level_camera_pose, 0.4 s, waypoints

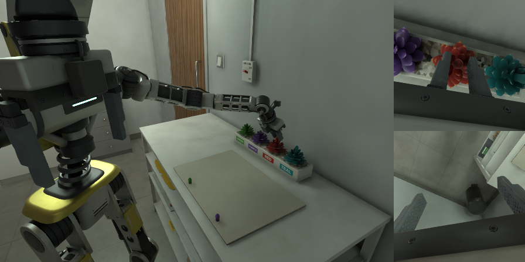R -152 132 247, 0 100 0, 38 0 92, 110. L 355 448 890, 48 84 25, 46 0 -89, 26. Base. Camera 583, -2 41 91, 100 5 0
R462533312500600500538500592110 L589612473548584525546500411026 B500500500

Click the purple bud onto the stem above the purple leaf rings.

L588609472548584525546500411026
